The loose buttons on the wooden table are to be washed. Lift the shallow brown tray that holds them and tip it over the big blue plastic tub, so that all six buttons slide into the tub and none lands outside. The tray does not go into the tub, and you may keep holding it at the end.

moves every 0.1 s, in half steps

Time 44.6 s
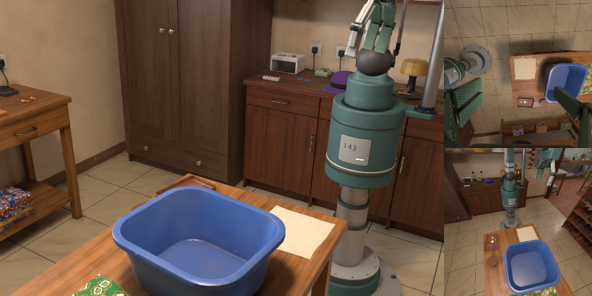C524 R589562533486599501442492419164e649454682

hold
R500504500
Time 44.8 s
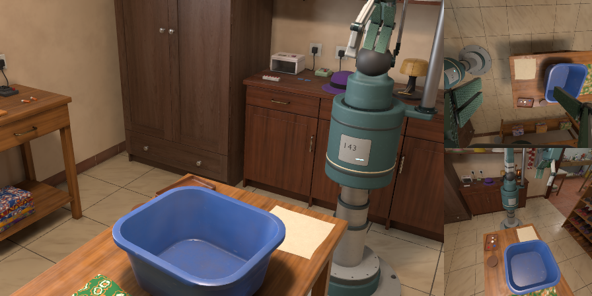C524 R589562533485599501442492419164e649454682

R500516500e500516500
R500532500e500534500
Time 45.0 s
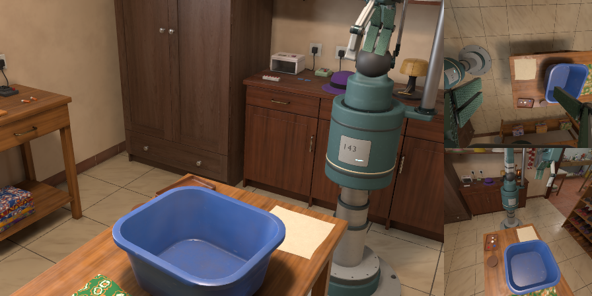C524 R589564533486599501442492419164e649455682

R500546500e500544500
R500552500e498544498
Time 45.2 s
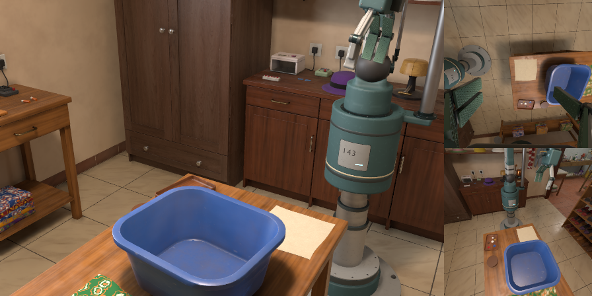C524 R589570533486599501442492419164e649460682

R500550500e500542498
R500542500e500540500
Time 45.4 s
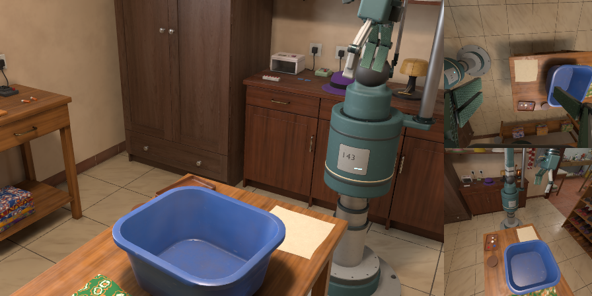C524 R589575533485599501442492419164e649464682

R500538500e500540500
R500538500e500540500
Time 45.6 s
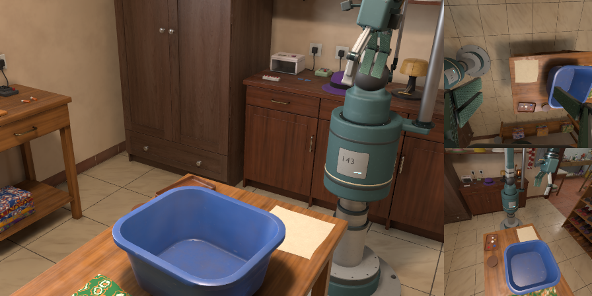C524 R589580533485599501442492419164e649469682

R500538500e500540500
R500536500e500540500
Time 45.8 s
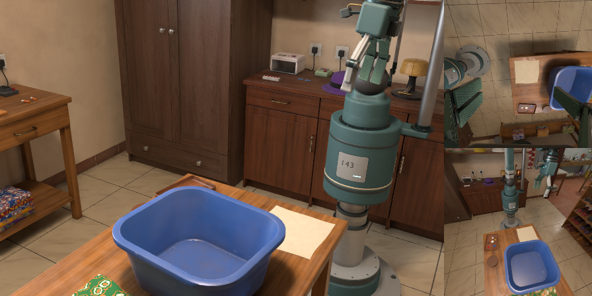C524 R589584533485599501442492419164e649473682

R500528500e502540502
R500514500e502526502
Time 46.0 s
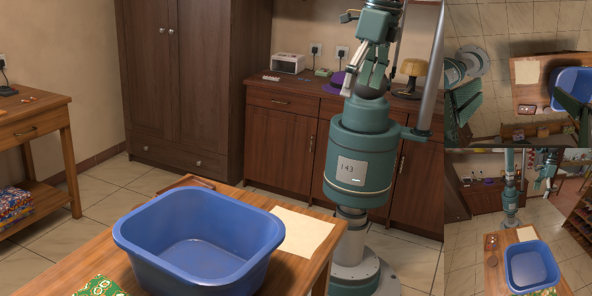C524 R589587533486599501442492419164e649478682

hold
hold
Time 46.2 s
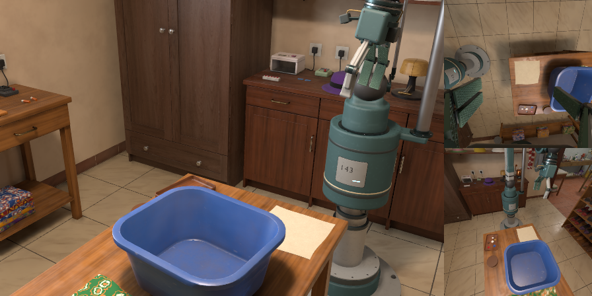C524 R589586533485599501442492419164e649479683

hold
hold
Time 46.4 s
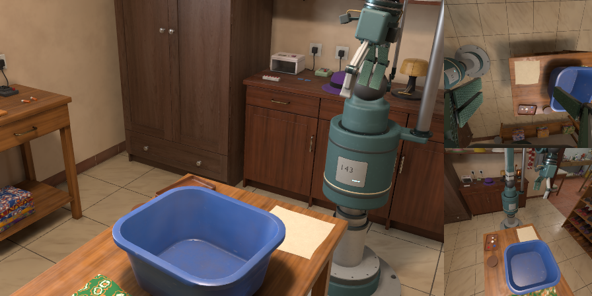C524 R589586533485599501442492419164e649479682

R485514512496506498500
R467526524491514495500
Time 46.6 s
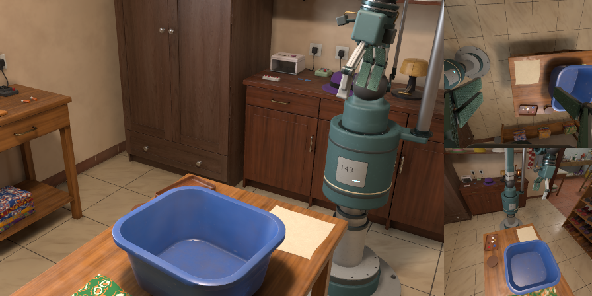C524 R587589535487599499439491421164e649479683

R452538535487520492500
R443544540485524492500
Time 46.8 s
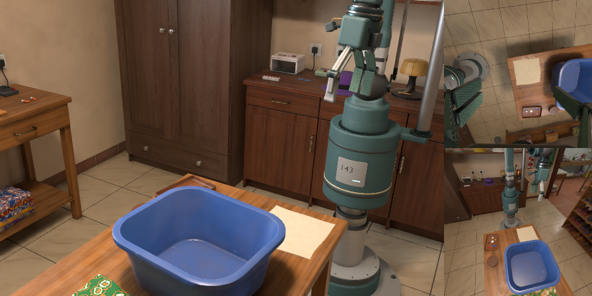C524 R583592538489599496434490425164e650479686

R434548547483528492500
R432552553483530494500
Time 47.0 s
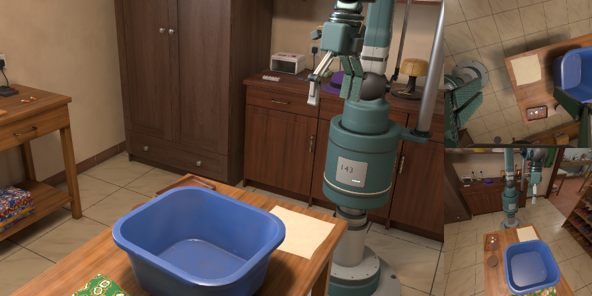C524 R574599544493599489424487436164e651479688

R429552554483532494500
R431550555483532494500
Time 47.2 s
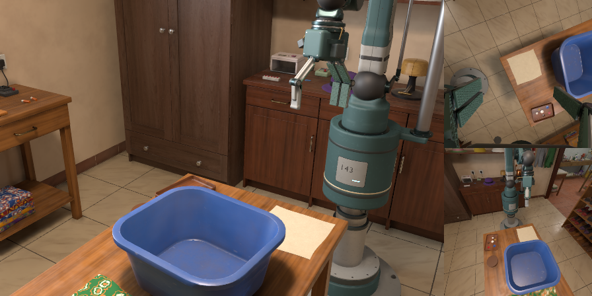C524 R566604550494598482417486447164e652479691

R432550553482532496500
R430550552482532496500
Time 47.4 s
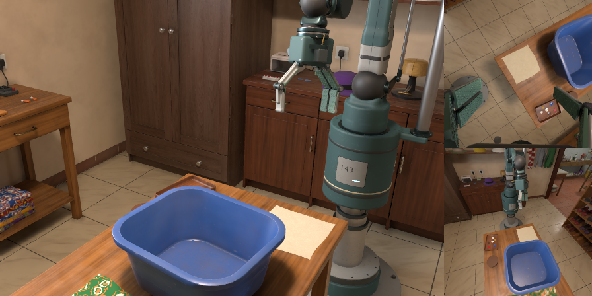C524 R558610556495597476410485459164e653479692

R429550554484532498500
R432550553484532498500
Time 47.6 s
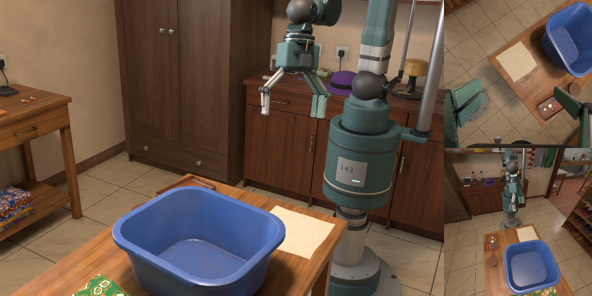C524 R550616562493595470406484471164e654479692

R434550553484534498500
R432548553484534498500
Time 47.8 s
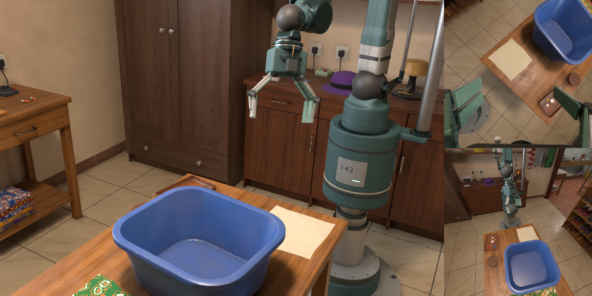C524 R545620566492593465403484481164e654479691

R432548553484532498500
R432550553484532500500
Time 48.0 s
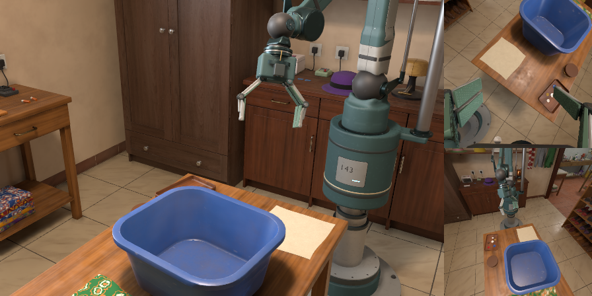C524 R535627574488590458401486497164e652479690

R432550549484532500500
R432550549484534500500
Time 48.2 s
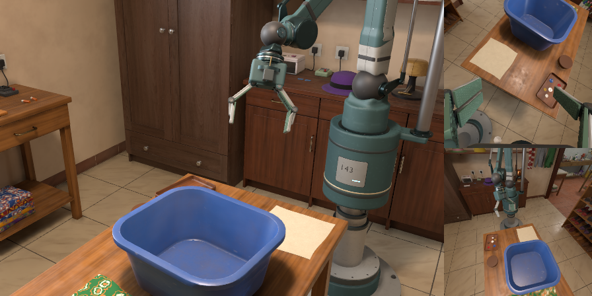C524 R528632579483586452401487510164e650479688

R432552549484532498500
R434550547482532498500
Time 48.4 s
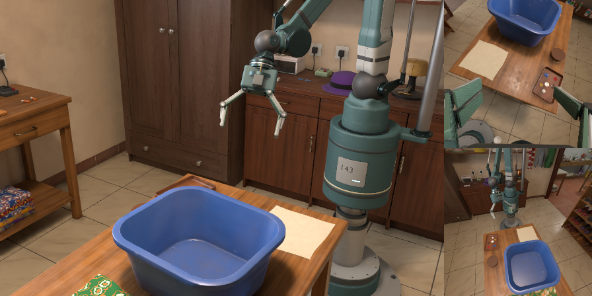C524 R521638585479583448403490523164e645479685

R433552545482532500500
R435554543482532500500
